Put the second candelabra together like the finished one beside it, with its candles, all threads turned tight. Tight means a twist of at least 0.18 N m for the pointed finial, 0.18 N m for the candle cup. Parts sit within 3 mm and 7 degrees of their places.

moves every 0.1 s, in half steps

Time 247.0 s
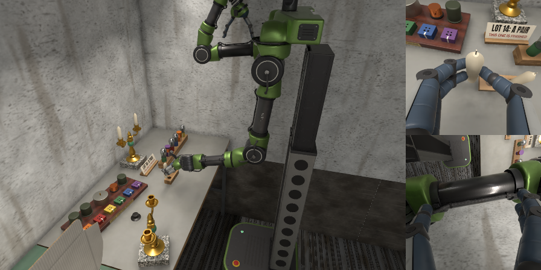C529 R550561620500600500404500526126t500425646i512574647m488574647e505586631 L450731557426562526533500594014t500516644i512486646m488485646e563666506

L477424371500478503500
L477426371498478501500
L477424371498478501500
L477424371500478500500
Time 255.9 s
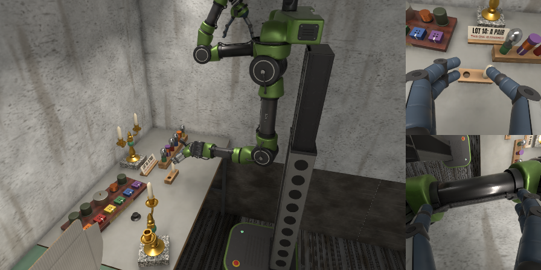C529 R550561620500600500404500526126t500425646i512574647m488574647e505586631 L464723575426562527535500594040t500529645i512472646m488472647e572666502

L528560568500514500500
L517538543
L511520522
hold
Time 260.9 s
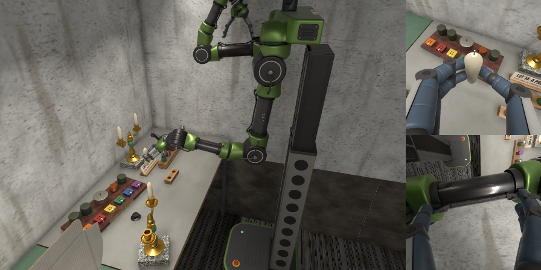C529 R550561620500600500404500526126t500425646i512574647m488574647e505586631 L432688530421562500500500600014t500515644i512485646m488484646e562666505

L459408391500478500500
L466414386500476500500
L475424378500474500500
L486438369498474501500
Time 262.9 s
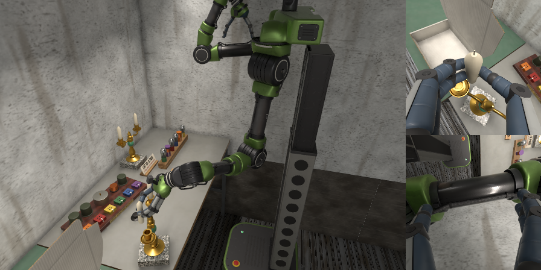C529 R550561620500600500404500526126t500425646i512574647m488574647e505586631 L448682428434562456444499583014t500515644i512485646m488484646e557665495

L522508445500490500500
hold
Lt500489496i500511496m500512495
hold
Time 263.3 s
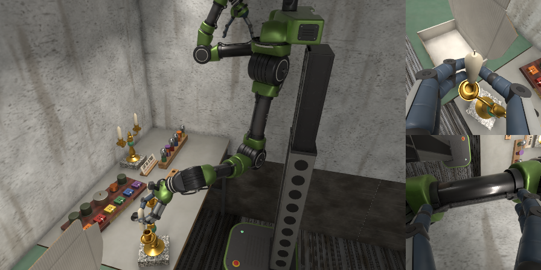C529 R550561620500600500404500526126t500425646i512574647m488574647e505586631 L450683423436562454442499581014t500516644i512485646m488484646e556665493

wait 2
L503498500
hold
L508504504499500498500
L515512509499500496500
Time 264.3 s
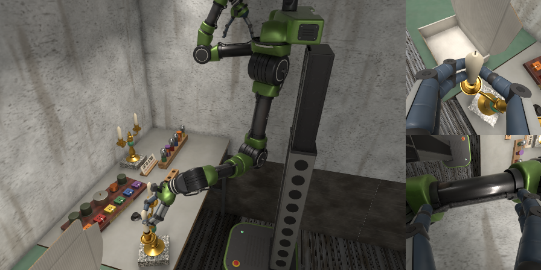C529 R550561620500600500404500526126t500425646i512574647m488574647e505586631 L452687424438563454442502581014t500516645i512485646m488485646e558665495

hold
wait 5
L503496503
hold
hold
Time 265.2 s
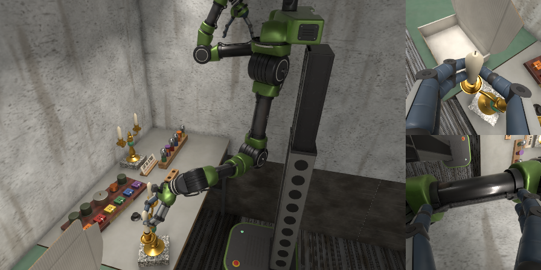C529 R550561620500600500404500526126t500425646i512574647m488574647e505586631 L453688424438563454441502581014t500516645i512485646m488485646e559665496

hold
L503500500
L503502500
L503506500
L503510500
L504512502
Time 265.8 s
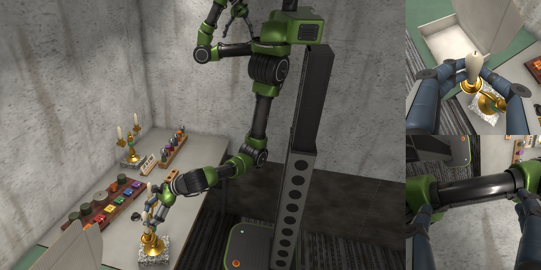C529 R550561620500600500404500526126t500425646i512574647m488574647e505586631 L453689424438563454441502581014t500516645i512485646m488485646e559665496

L504512502
hold
hold
hold
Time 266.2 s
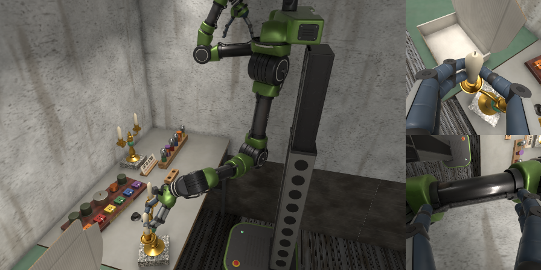C529 R550561620500600500404500526126t500425646i512574647m488574647e505586631 L453691424438563454441502581014t500516645i512485646m488485646e559665496

hold
L501506502
L501512502
L501518502
L503518500
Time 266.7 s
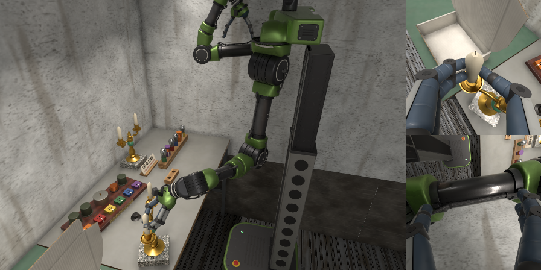C529 R550561620500600500404500526126t500425646i512574647m488574647e505586631 L453692424438563454441502581014t500516645i512485646m488485646e559665496

L503514500
Lt500491497i500508497m500509497
Lt500497499i500503499m500503499
Lt500501500i500499500m500499500
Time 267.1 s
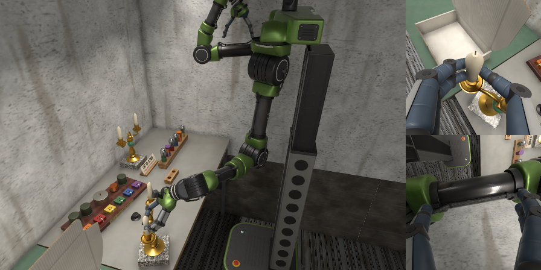C529 R550561620500600500404500526126t500425646i512574647m488574647e505586631 L453694424438563454441502581015t500516645i512485646m488484646e559666496

Lt500502500i500498500m500498500
Lt500503500i500497500m500497500
Lt500504500i500496500m500496500
Lt500505500i500495500m500495500
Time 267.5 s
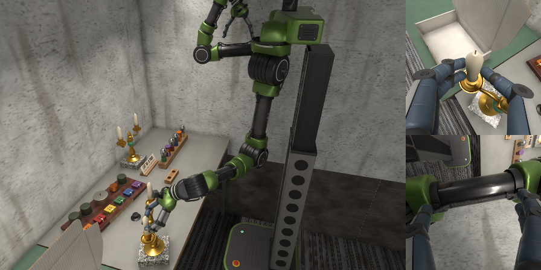C529 R550561620500600500404500526126t500425646i512574647m488574647e505586631 L453694424438563454441502581021t500520645i512482646m488481646e559666496

Li500495500
hold
hold
L505496503t500505500i500495500m500495500
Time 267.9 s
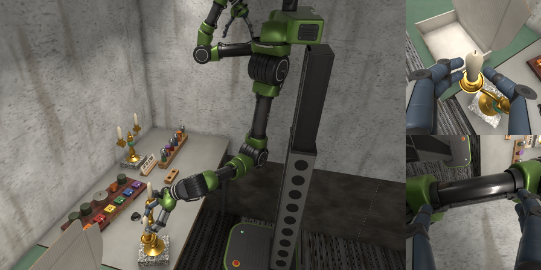C529 R550561620500600500404500526126t500425646i512574647m488574647e505586631 L453694424438563454441502581030t500524645i512477646m488477646e559666496

L517484512t500506500i500495500m500494500
L532468523
L548454533
L556444540
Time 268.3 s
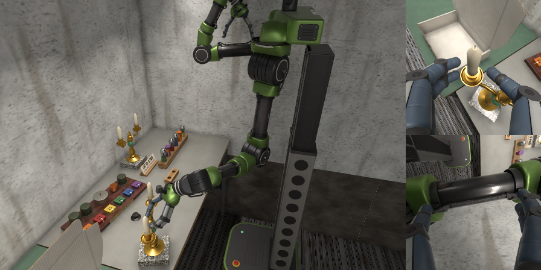C529 R549561620500600500404500526126t500425646i512574647m488574647e505586631 L457690427438563454442502581040t500529645i512472646m488472646e562666499

L564438546
L572432550
L584424558
L592418564
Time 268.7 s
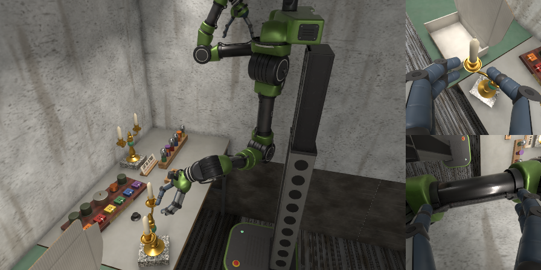C529 R550561620500600500404500526126t500425646i512574647m488574647e505586631 L468680435438563454442502581040t500529645i512472646m488472646e569666506

L585426559
L570442551
L545464533
L524480517
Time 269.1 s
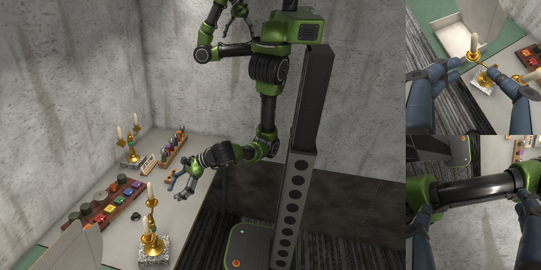C529 R550561620500600500404500526126t500425646i512574647m488574647e505586631 L478671443438563453441502581040t500529645i512472646m488472646e576665515

hold
hold
hold
hold
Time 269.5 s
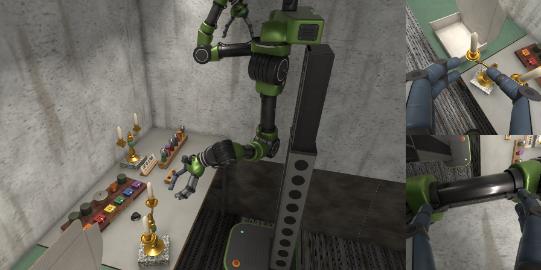C529 R549561620500600500404500526126t500425646i512574647m488574647e505586631 L478671443438563454441502581040t500529645i512472646m488472646e577665515

hold
hold
hold
hold
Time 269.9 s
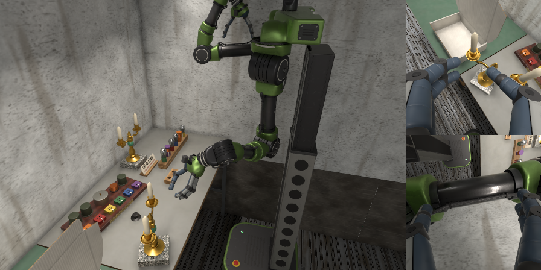C529 R550561620500600500404500526126t500425646i512574647m488574647e505586631 L479670443438563454441502581040t500529645i512472646m488472646e577665515

L503500500
hold
hold
hold
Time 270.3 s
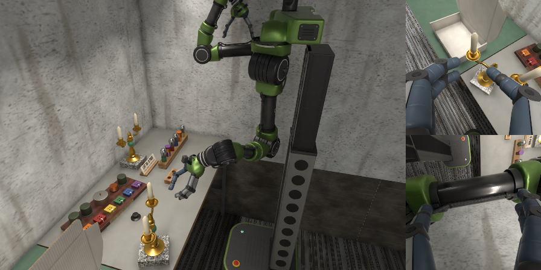C529 R550561620500600500404500526126t500425646i512574647m488574647e505586631 L479670443438563454441502581040t500529645i512472646m488472646e577665515

done
